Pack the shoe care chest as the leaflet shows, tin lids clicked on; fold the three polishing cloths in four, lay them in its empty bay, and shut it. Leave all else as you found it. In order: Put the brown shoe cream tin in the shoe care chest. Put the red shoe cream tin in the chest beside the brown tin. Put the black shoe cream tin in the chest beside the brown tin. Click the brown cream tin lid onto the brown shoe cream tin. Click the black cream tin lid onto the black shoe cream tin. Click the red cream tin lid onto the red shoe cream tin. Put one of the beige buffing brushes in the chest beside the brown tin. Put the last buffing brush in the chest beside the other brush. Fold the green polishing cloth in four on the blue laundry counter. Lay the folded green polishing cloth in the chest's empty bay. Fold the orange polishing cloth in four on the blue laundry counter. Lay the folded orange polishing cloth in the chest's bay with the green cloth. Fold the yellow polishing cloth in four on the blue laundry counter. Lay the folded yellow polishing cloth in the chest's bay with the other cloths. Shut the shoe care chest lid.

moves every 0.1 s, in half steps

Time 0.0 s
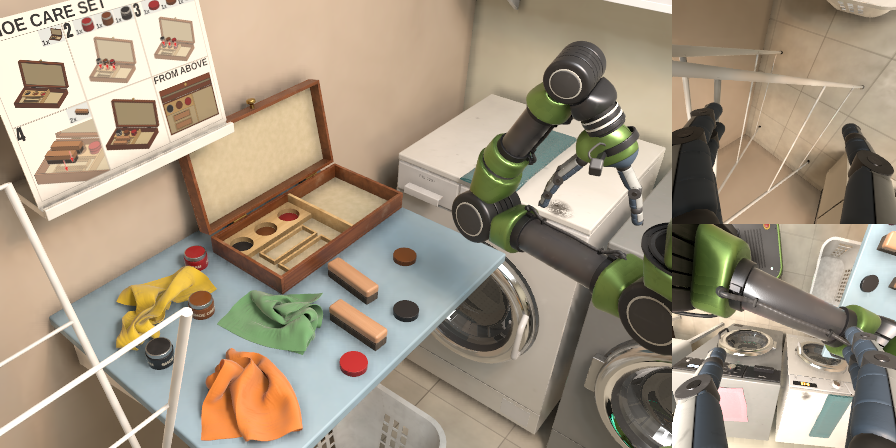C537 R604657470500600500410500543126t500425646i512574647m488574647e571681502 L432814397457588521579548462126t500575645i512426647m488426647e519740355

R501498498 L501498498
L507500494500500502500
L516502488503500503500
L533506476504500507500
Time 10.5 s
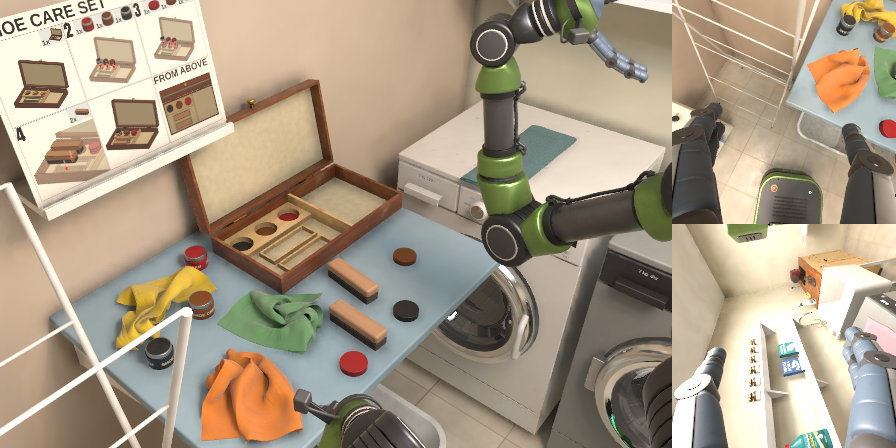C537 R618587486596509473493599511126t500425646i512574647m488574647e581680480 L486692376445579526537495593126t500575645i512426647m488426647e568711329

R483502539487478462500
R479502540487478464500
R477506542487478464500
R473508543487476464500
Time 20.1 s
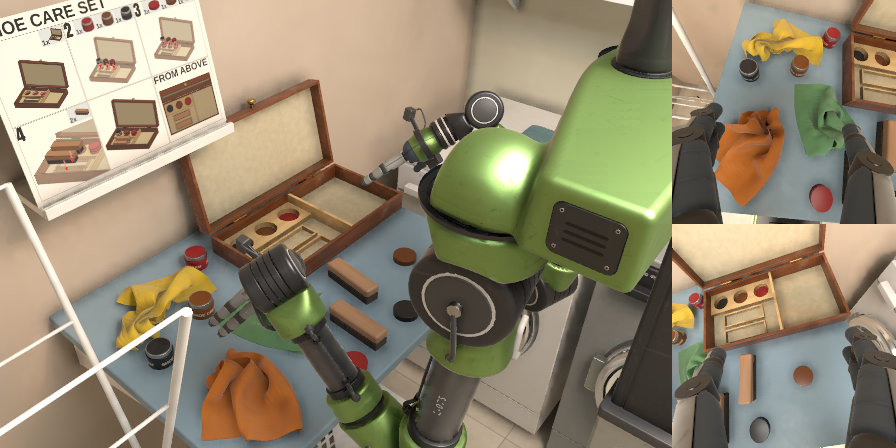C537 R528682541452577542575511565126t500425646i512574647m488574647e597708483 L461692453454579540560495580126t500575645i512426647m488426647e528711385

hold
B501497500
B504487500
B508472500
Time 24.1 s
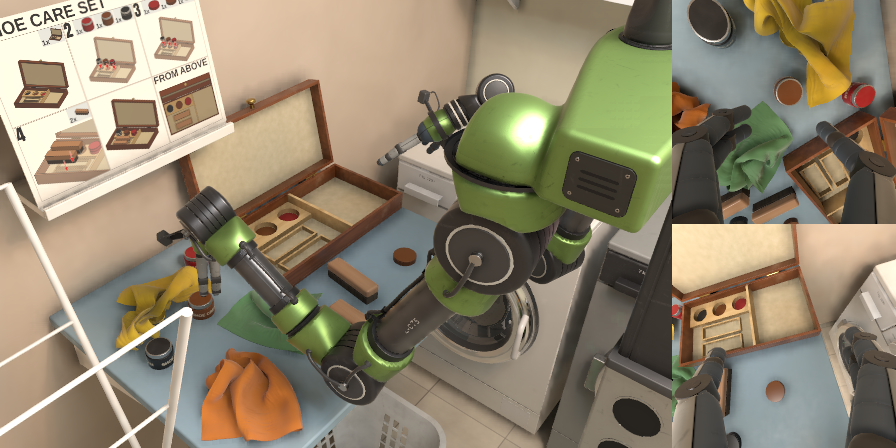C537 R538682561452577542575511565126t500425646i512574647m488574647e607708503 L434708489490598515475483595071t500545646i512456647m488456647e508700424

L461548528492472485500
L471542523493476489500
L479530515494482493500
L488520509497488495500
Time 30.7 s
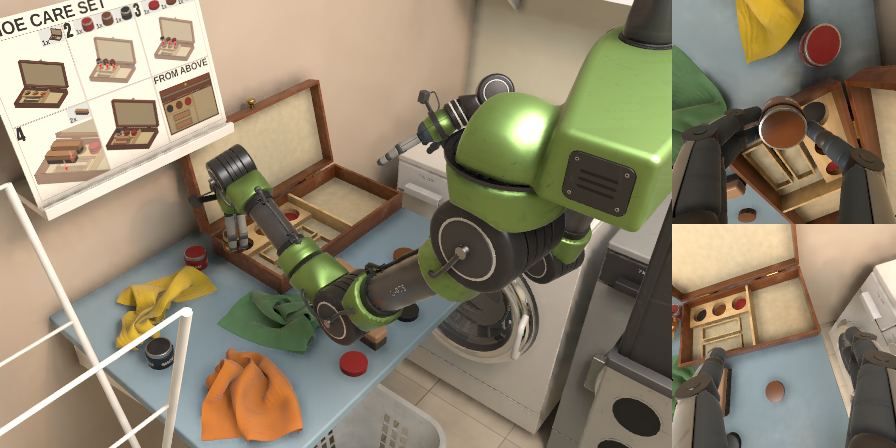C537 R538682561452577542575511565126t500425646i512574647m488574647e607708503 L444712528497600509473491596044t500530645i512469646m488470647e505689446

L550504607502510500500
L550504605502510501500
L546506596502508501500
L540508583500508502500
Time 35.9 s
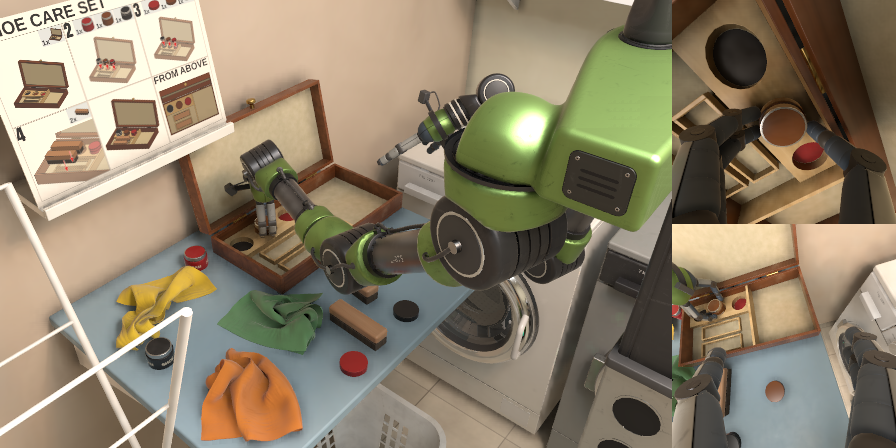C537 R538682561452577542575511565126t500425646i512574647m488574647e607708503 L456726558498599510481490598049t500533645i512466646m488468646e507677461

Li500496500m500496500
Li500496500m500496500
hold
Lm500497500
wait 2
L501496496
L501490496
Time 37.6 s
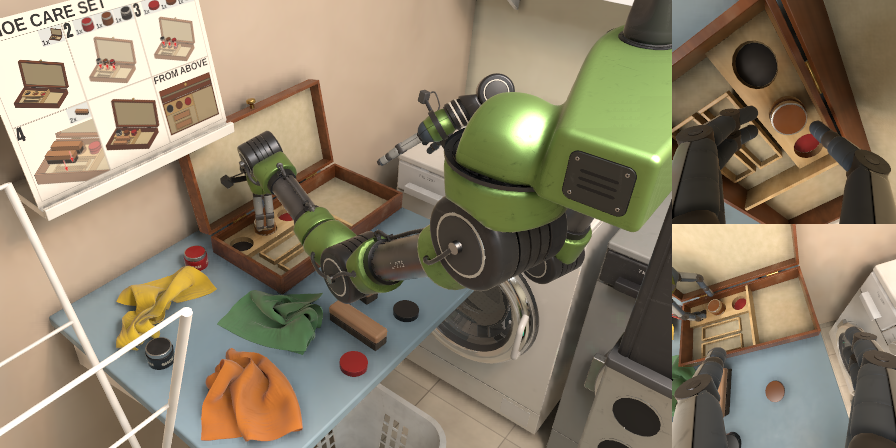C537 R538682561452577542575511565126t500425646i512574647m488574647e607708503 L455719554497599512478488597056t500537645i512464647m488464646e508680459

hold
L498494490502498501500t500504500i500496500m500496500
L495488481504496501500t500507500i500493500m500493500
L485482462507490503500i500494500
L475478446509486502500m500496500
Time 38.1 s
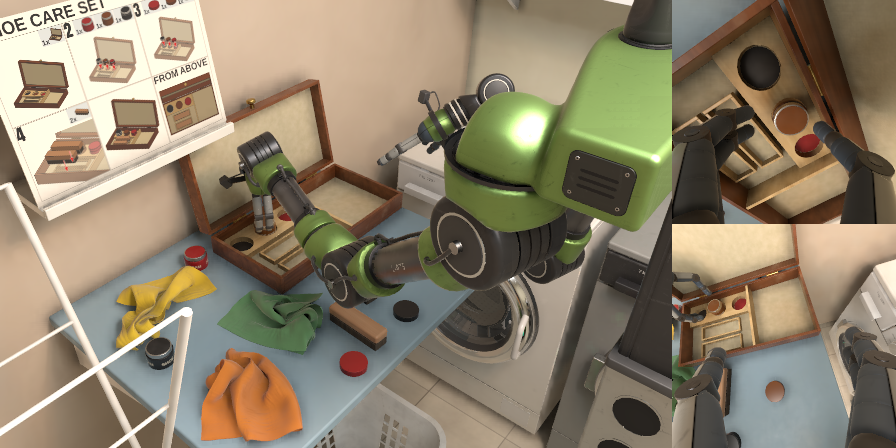C537 R538682561452577542575511565126t500425646i512574647m488574647e607708503 L455718553497599513477487596065t500542645i512460647m488460646e508682457

L460478427511482504500
L447482416513478503500
L437490410514478505500
L430496414514478505500
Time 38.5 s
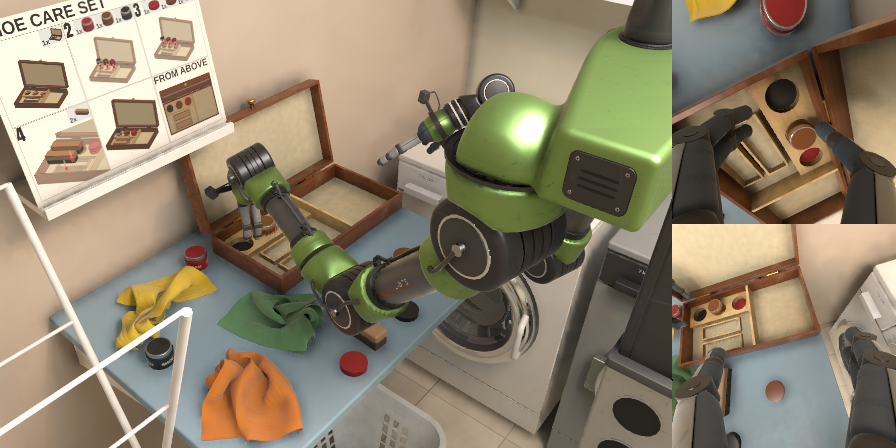C537 R538682561452577542575511565126t500425646i512574647m488574647e607708503 L446714540492598520466479592069t500544645i512458647m488457646e508689448

L429502425512478505500
L430504439509480504500
L432510457507484504500
L436512474507486504500
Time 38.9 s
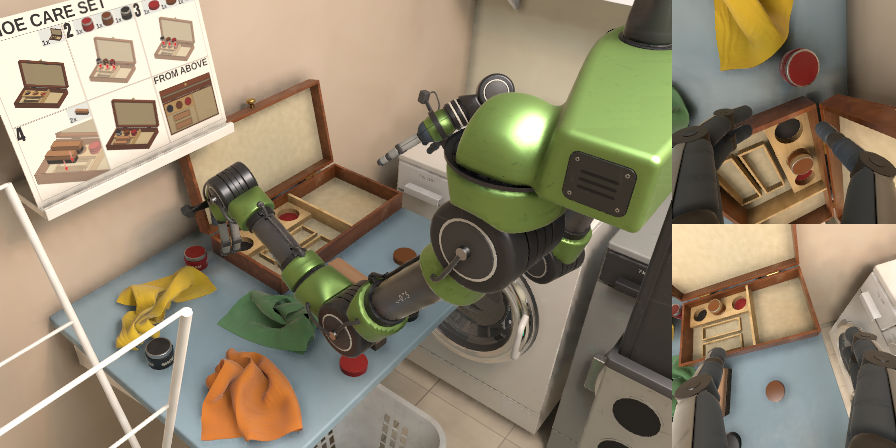C537 R538682561452577542575511565126t500425646i512574647m488574647e607708503 L434715529487596525456472586069t500544645i512458647m488457646e507693441

L443514487505490503500
L451510493505490503500
L464506496
L477504497502496501500
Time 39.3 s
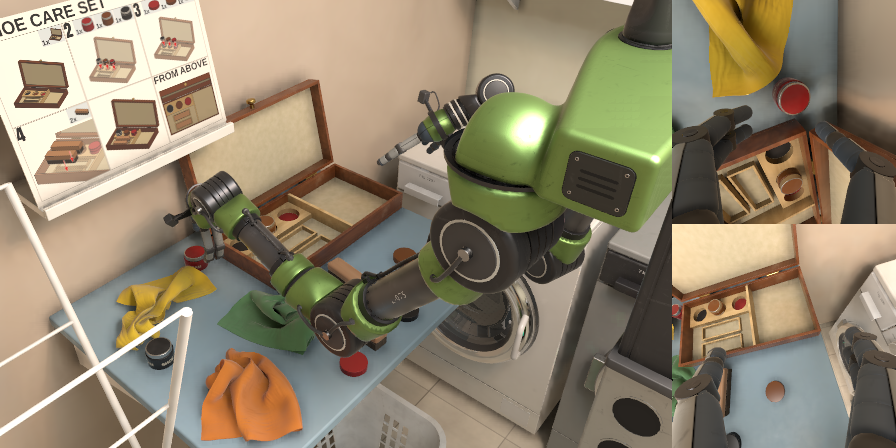C537 R538682561452577542575511565126t500425646i512574647m488574647e607708503 L425717527484595526452469582069t500544645i512458647m488457646e504691440

L487502499
hold
L500498498
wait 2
L500502500
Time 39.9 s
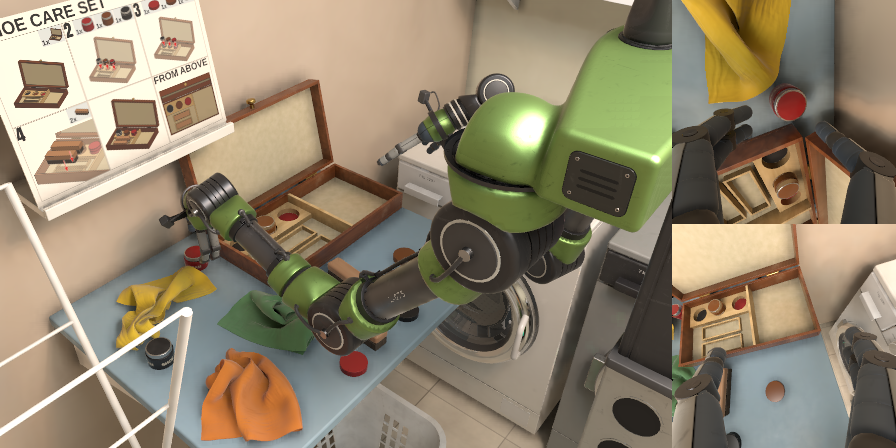C537 R538682561452577542575511565126t500425646i512574647m488574647e607708503 L424718527484595527451469582069t500544645i512458647m488457646e503691440

L497506503498498499500
L492514508493498497500
L487520513490500494500
L483528516488500493500
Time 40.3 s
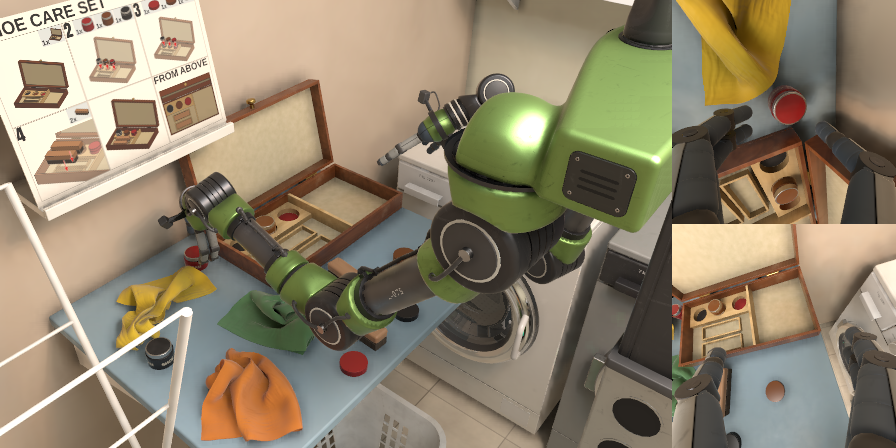C537 R538682561452577542575511565126t500425646i512574647m488574647e607708503 L422720529485596524450472582069t500544645i512458647m488457646e501688442

L481534517486500491500
L485536514486500493500
L488534511488500493500
L493530506490500494500
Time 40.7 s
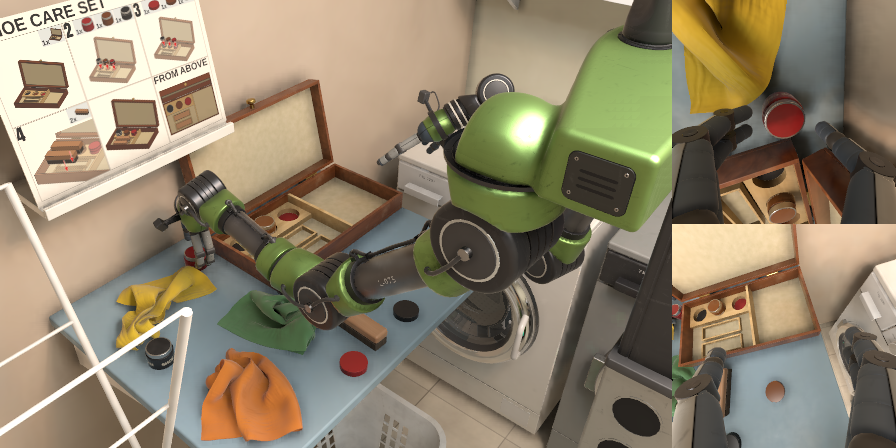C537 R537682561452577542575511565126t500425646i512574647m488574647e607708503 L420726531490598516449481584069t500544645i512458647m488457646e497682447

L497526503493500496500
L498520500493500497500
L500512500
L500504500
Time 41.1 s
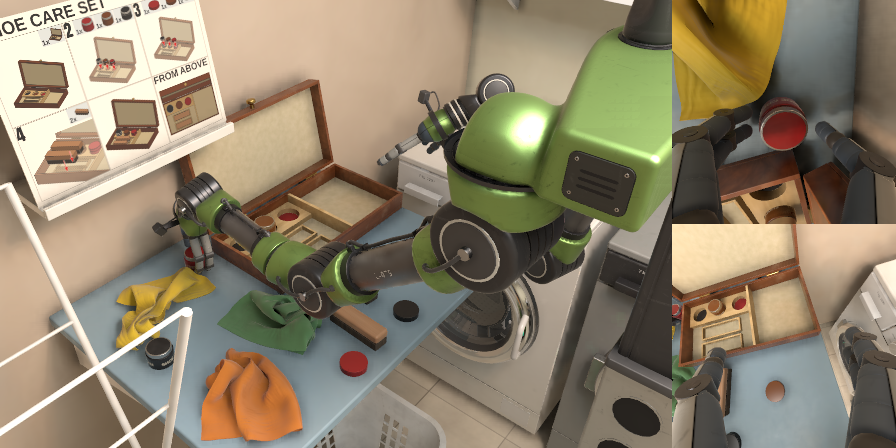C537 R538682561452577542575511565126t500425646i512574647m488574647e607708503 L419730532492599512449486585069t500544645i512458647m488457646e495679450

hold
hold
hold
Lt500494500i500505500m500505500
hold
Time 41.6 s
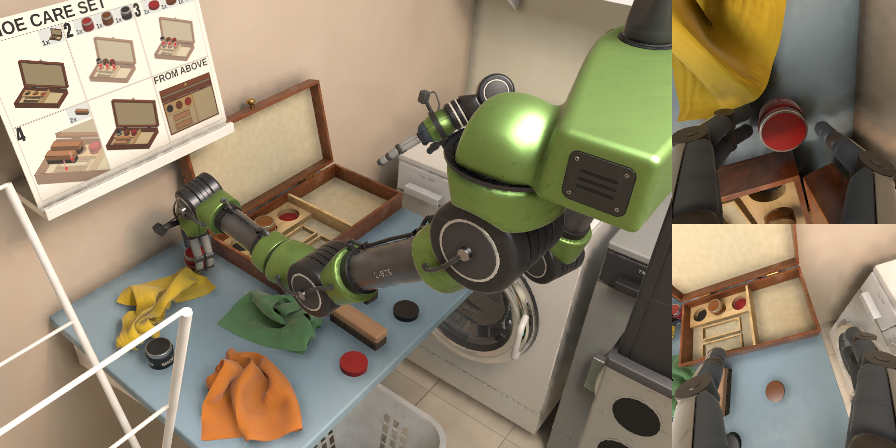C537 R538682561452577542575511565126t500425646i512574647m488574647e607708503 L419730532492599512449486585065t500542645i512459647m488459646e494678450

Li500505500m500505500
Lt500495500i500505500m500505500
Lt500495500i500505500m500505500
Lt500495500i500505500m500505500
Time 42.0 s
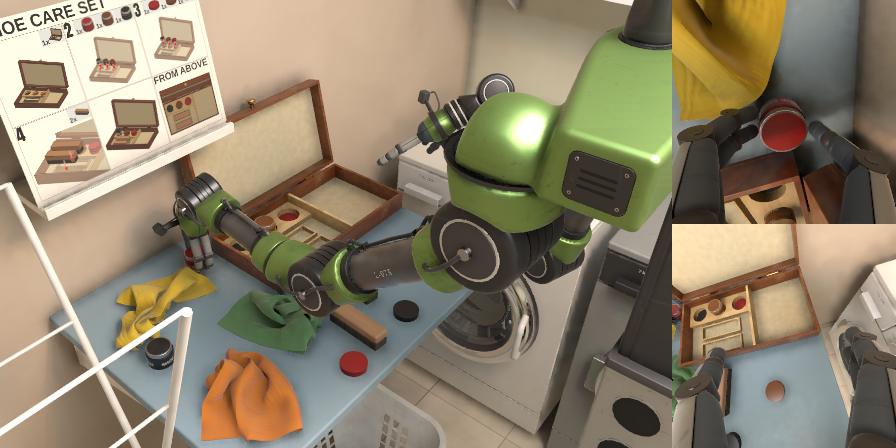C537 R538682561452577542575511565126t500425646i512574647m488574647e607708503 L419730532492599512449486585053t500535645i512465647m488465647e494678450

Lt500495500i500505500m500505500
Lt500495500i500505500m500505500
Lt500496500i500505500m500505500
Lt500498500i500502500m500502500
Lt500491498i500507498m500507498
Lt500484496i500512497m500512497
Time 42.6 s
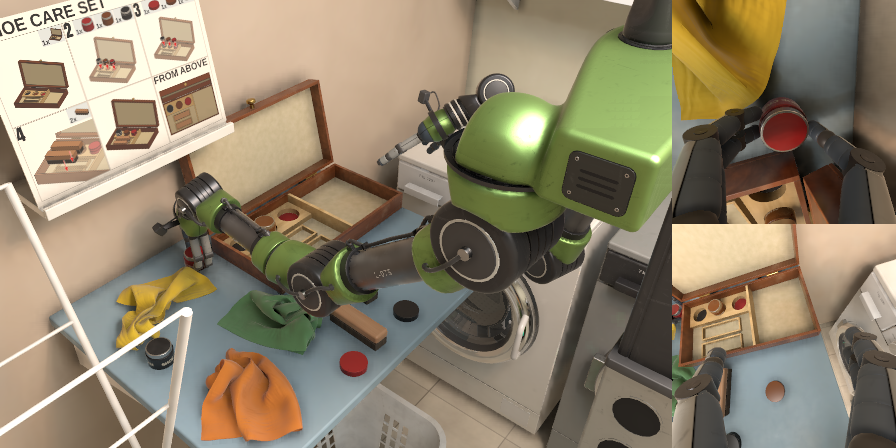C537 R538682561452577542575511565126t500425646i512574647m488574647e607708503 L419730532492599512449486585047t500532645i512469647m488469647e494678450

Lt500482495i500514497m500513497
hold
hold
hold
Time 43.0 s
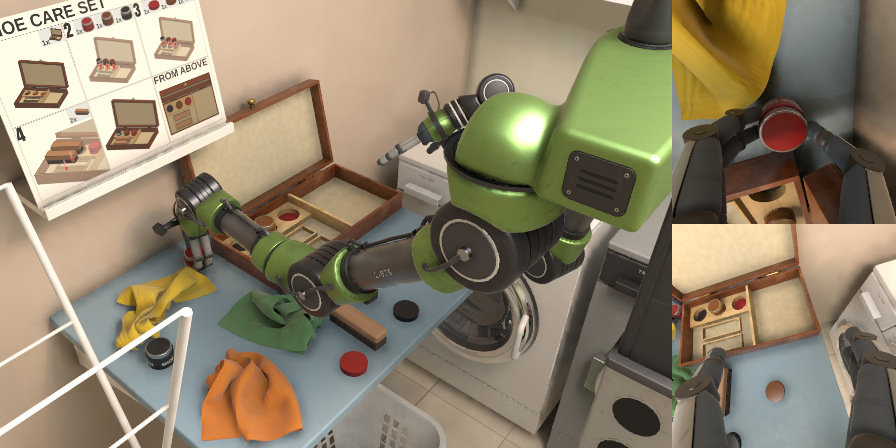C537 R538682561452577542575511565126t500425646i512574647m488574647e607708503 L419730532492599512449486585044t500531645i512469647m488469646e494678450

L503496497
L505490495
L512476489
L521462483
L531448474
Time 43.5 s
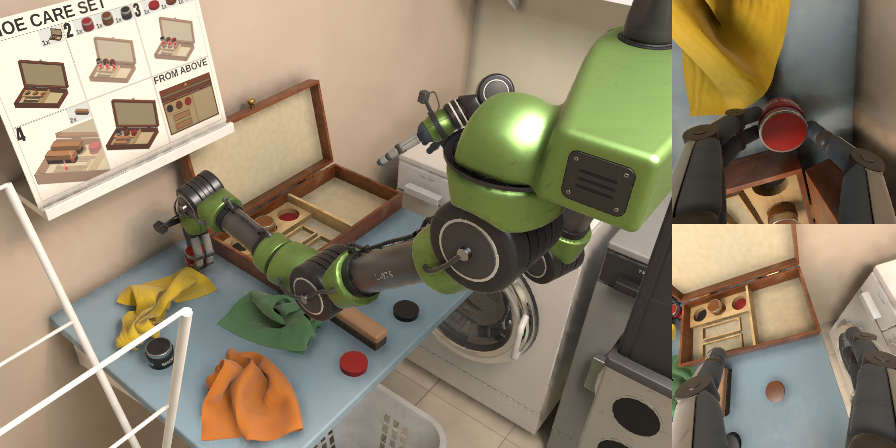C537 R537682561452577542575511565126t500425646i512574647m488574647e607708503 L420728531492599512449486585044t500530645i512469647m488469646e496680449

L538440470
L549438472500502500500
L557442482500504498500
L569454506500510498500
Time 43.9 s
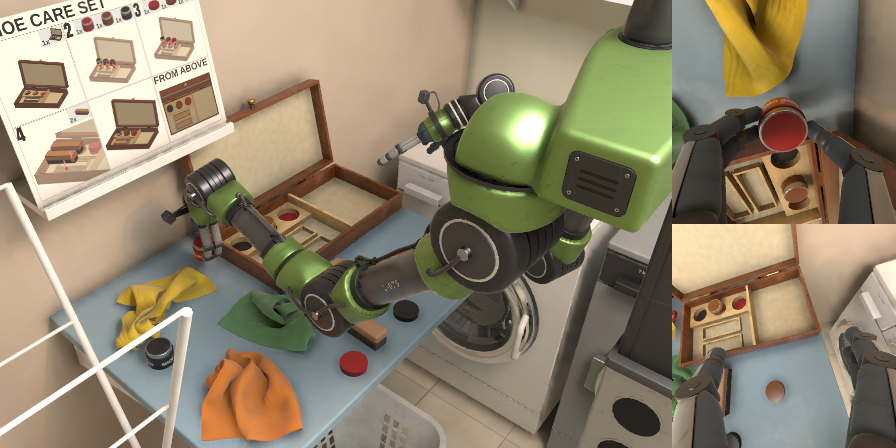C537 R538682561452577542575511565126t500425646i512574647m488574647e607708503 L427718527492599512450486585044t500530645i512469647m488469646e500686445

L579468529500516498500
L584482552500520500500
L588492565500524500500
L586496576500526500500
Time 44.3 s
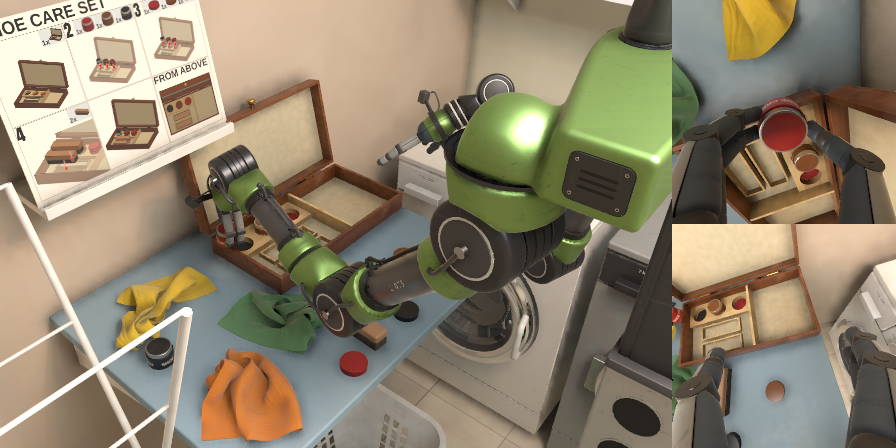C537 R538682561452577542575511565126t500425646i512574647m488574647e607708503 L441714534494599513459486590044t500530645i512469647m488469646e505687448

L583498581500526500500
L575498583500522500500
L565500581500520500500
L556500579500518500500
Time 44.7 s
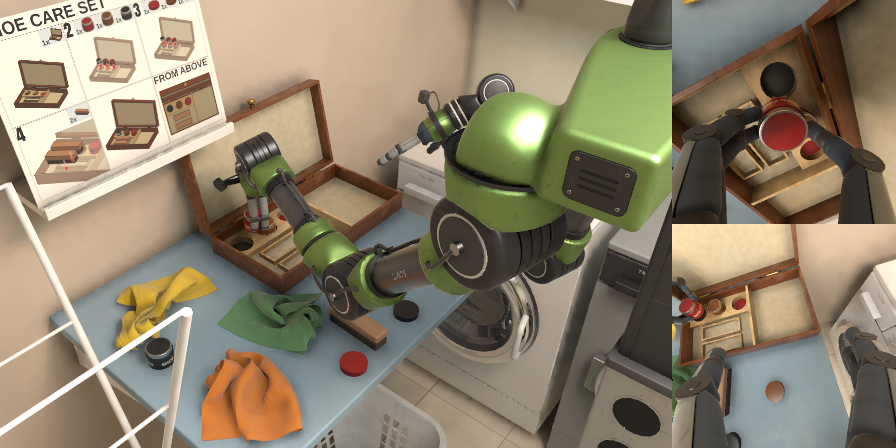C537 R538682561452577542575511565126t500425646i512574647m488574647e607708503 L453714548495599513471486595044t500530645i512469647m488469646e508684455

L552500578500518500500
L552500580502518500500
L552500580502520500500
L549504575502518500500
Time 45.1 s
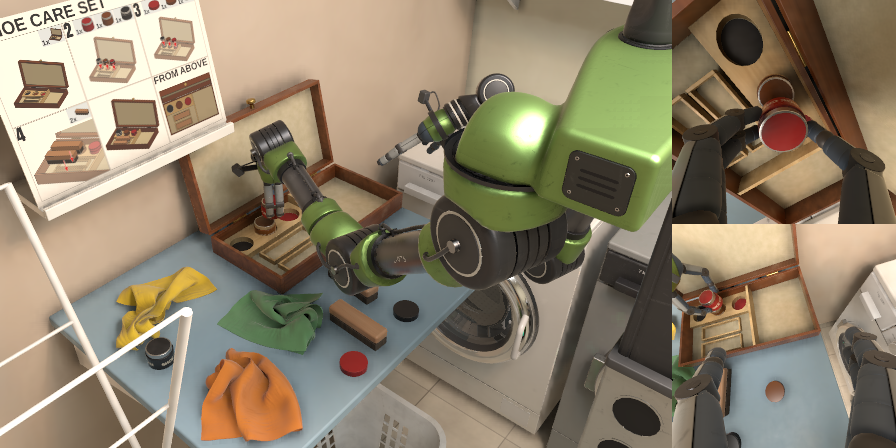C537 R538682561452577542575511565126t500425646i512574647m488574647e607708503 L462715562497599513482486597044t500530645i512469647m488469646e510677463

L540508563500514500500
L529514544500510500500
L519520528502506500500
L511526514502504500500
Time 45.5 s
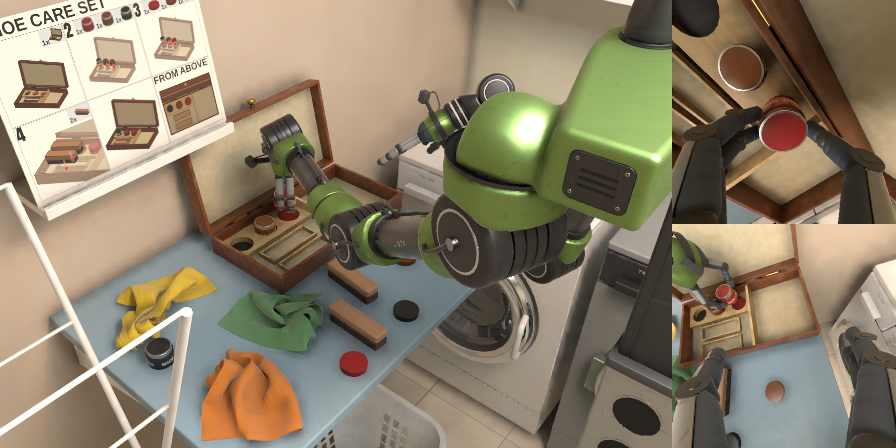C537 R538682561452577542575511565126t500425646i512574647m488574647e607708503 L468717571498599513489487598044t500530645i512469647m488469646e510670469

L505526505
L501520498
L499514496
hold
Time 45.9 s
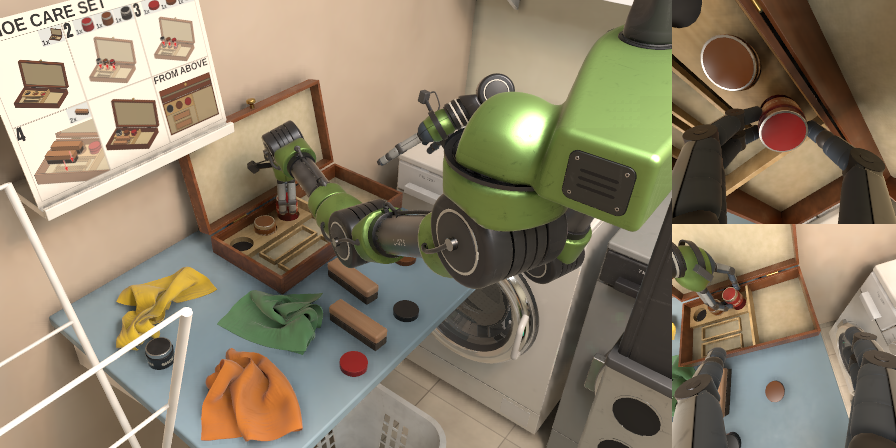C537 R538682561452577542575511565126t500425646i512574647m488574647e607708503 L468721572498599514489486598044t500530645i512469647m488469646e511670470

hold
L501498498
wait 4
L501498496
L503500495
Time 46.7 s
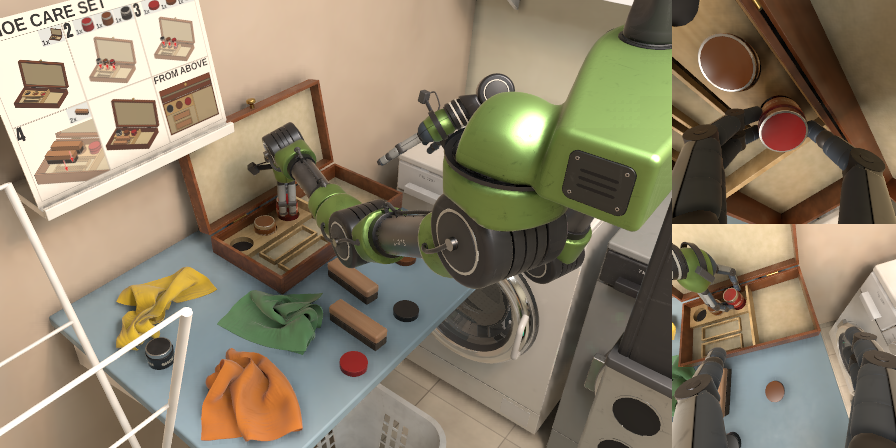C537 R538682561452577542575511565126t500425646i512574647m488574647e607708503 L468722572498599514489486598044t500530645i512469647m488469646e511670470

L503504495
L503506497
L501508498
L501508498
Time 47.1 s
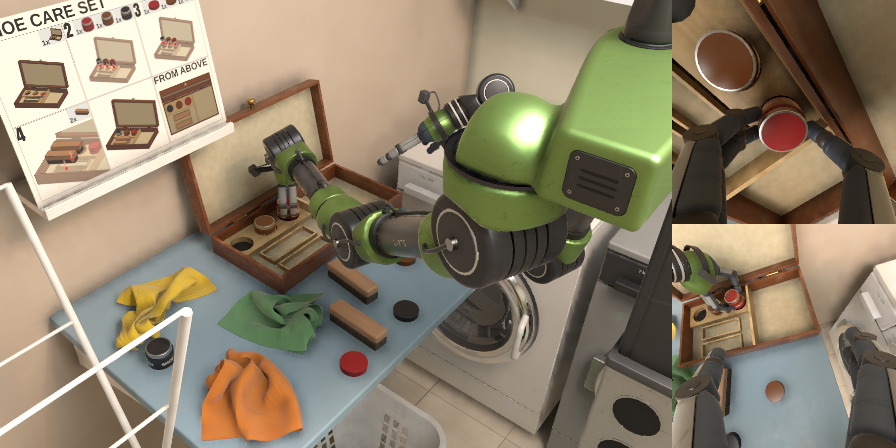C537 R538682561452577542575511565126t500425646i512574647m488574647e607708503 L469723572498599514489486598044t500530645i512469647m488469646e511670470

L501508498
L501508496
L501510496
L501510496
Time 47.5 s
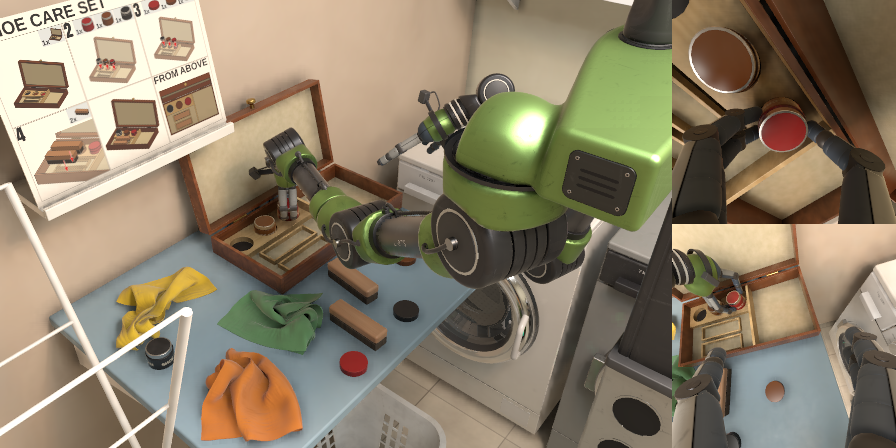C537 R538682561452577542575511565126t500425646i512574647m488574647e607708503 L469725572498599514489486598044t500530645i512469647m488469646e511670470

L501510496
L501508498
L501506498
L501498496
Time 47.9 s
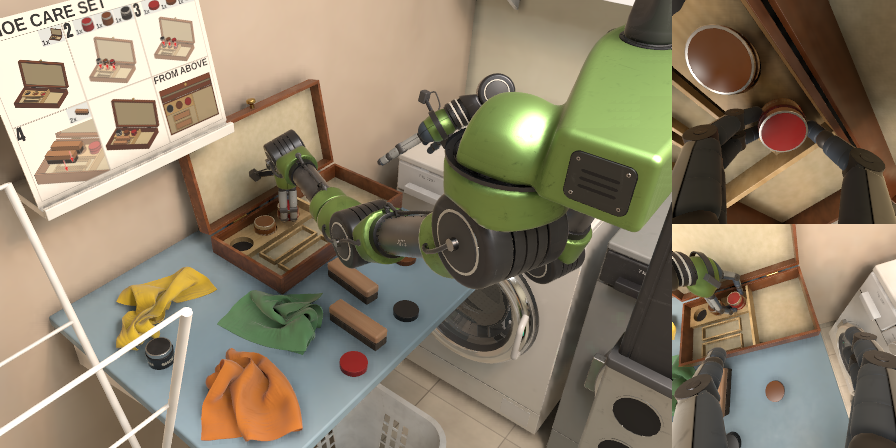C537 R538682561452577542575511565126t500425646i512574647m488574647e607708503 L469726572498599514489486598044t500530645i512469647m488469646e511670470

hold
hold
hold
hold
hold
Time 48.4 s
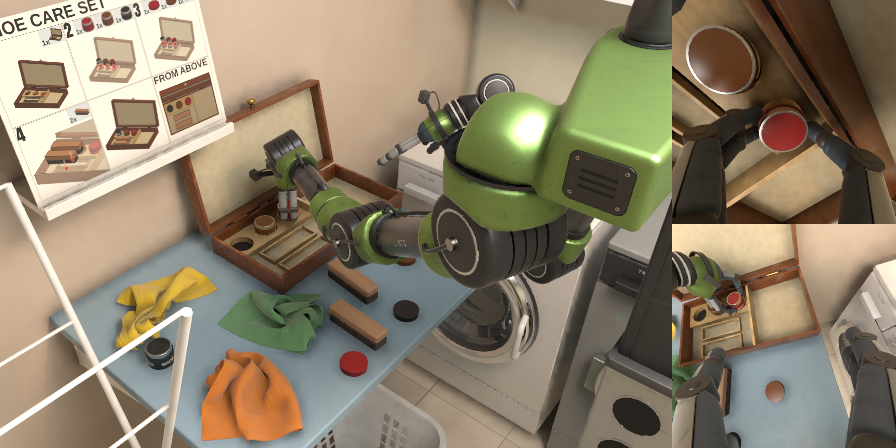C537 R538682561452577542575511565126t500425646i512574647m488574647e607708503 L469726572498599514489486599044t500530645i512469647m488469646e511670469

Lt500486497i500511498m500511498
L500498498t500494499i500505499m500505499
Lt500501500i500499500m500499500
Lt500502500i500498500m500498500
Lt500503500i500497500m500497500
Lt500503500i500496500m500496500
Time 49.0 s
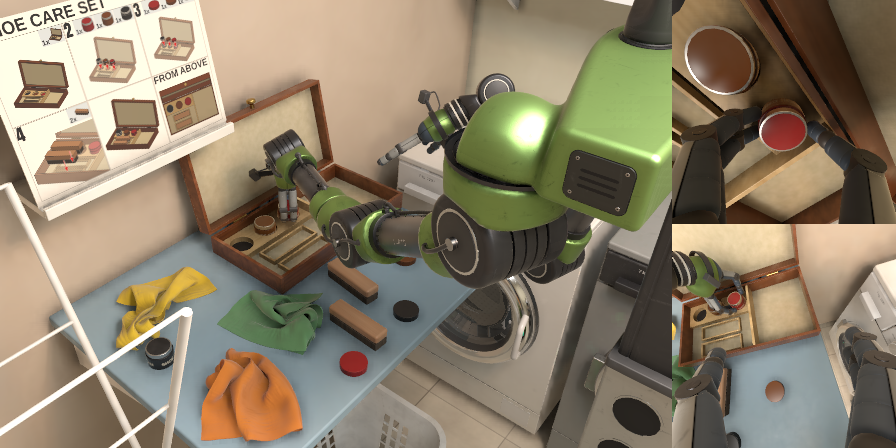C537 R538682561452577542575511565126t500425646i512574647m488574647e607708503 L469726572498599514489486598049t500533645i512468647m488467646e511670470

Lt500503500i500496500m500496500
Li500496500m500496500
Li500496500
hold
Lm500498500
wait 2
L501494496
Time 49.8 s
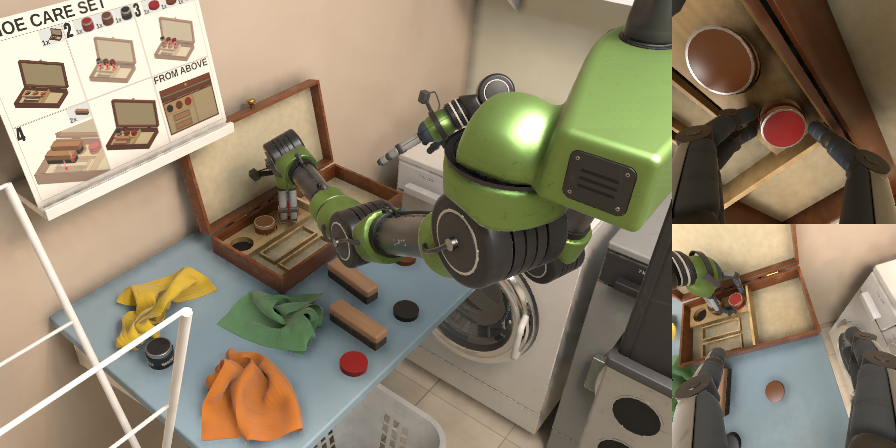C537 R538682561452577542575511565126t500425646i512574647m488574647e607708503 L469726572498599514489486599055t500536645i512463646m488463646e511670470

L501488496i500498501
L501476496m500500501
L501466494t500501500i500501500m500501500
L496458482
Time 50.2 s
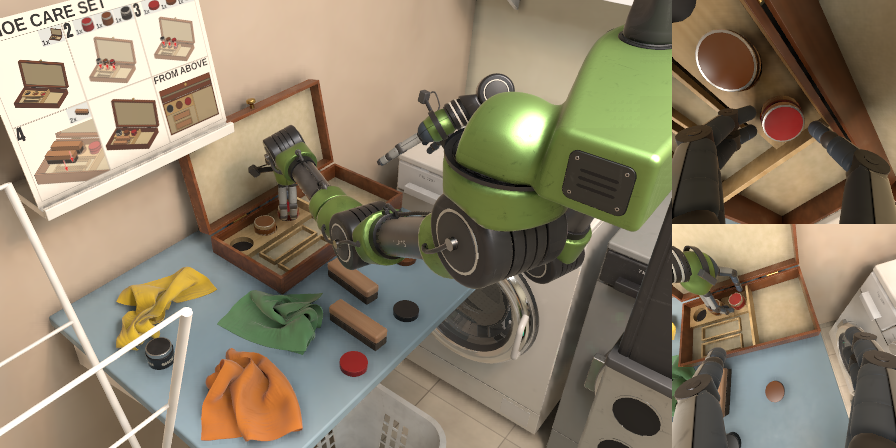C537 R538682561452577542575511565126t500425646i512574647m488574647e607708503 L469723572498599514489486598057t500536645i512462647m488463647e511671469

L490456465m500501500
L482458443t500501501
L475462422
L465468404500498500500
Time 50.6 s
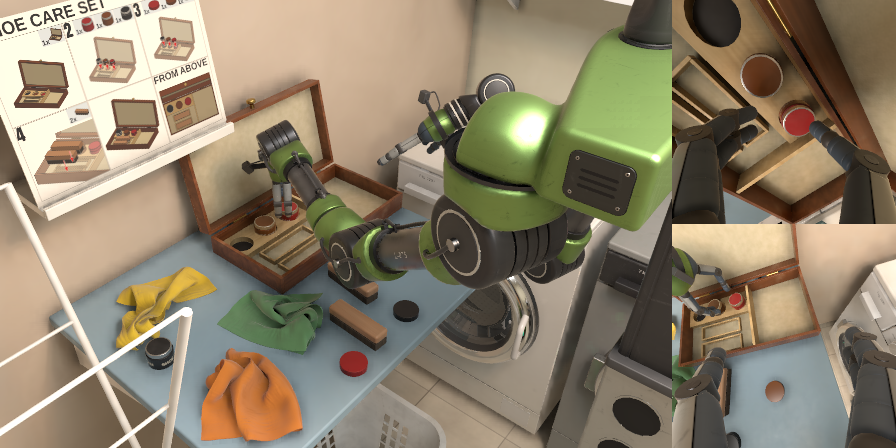C537 R538682561452577542575512565126t500425646i512574647m488574647e607708503 L466716563498599514489486598057t500537646i512463647m488463647e511677464

L455474389
L450482386498496500500
L446486387498494499500
L443490388498492499500
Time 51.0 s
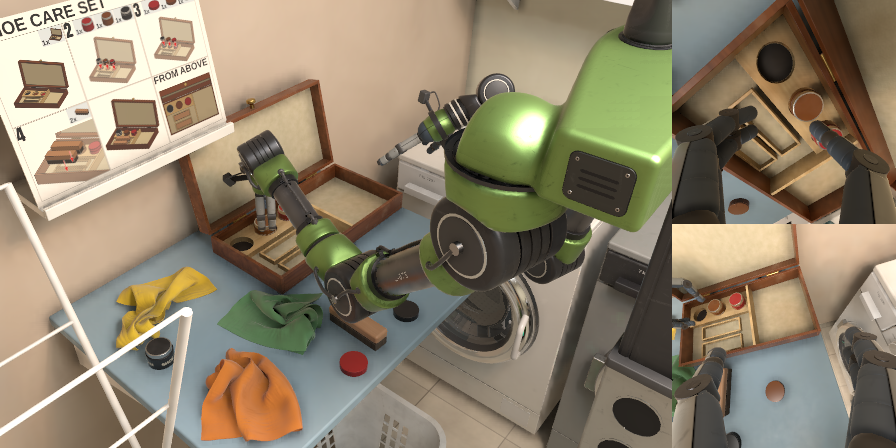C537 R538682561452577542575511565126t500425646i512574647m488574647e607708503 L457713544498599514487486598057t500537646i512463647m488463647e509686453

L440494387498492499500
L440494387498492499500
L441494389498492499500
L440494387498490500500
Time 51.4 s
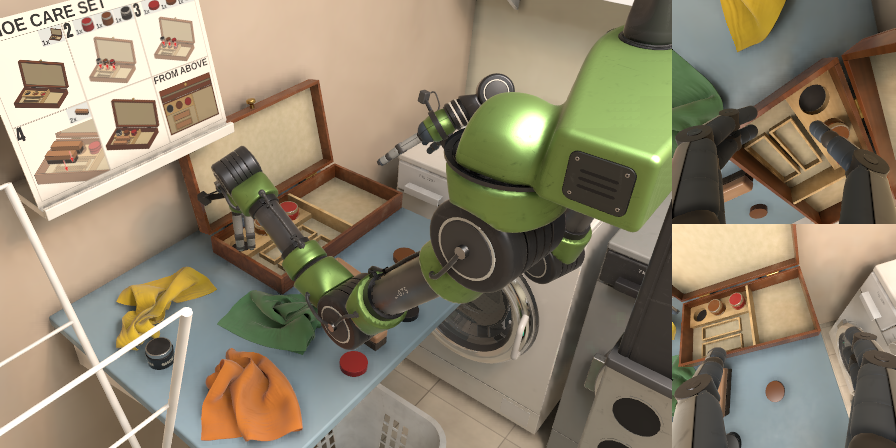C537 R538682561452577542575511565126t500425646i512574647m488574647e607708503 L447712526498599513482487598057t500537646i512463647m488463647e507691444

L438496387498490500500
L438496387498490500500
L441496391498492499500
L441494389498492499500
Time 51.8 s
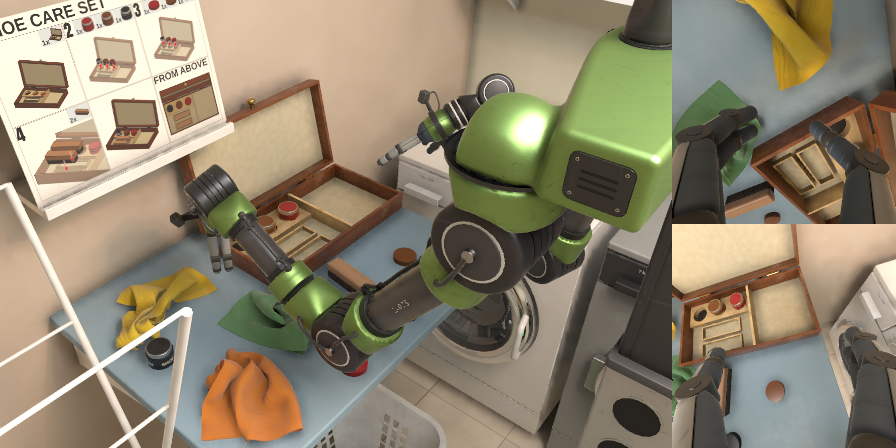C537 R538682561452577542575511565126t500425646i512574647m488574647e607708503 L437712507497599512477488596057t500537646i512463647m488463647e504694435

L441494389498492499500
L443496390498492500500
L447500398498492500500
L453504404
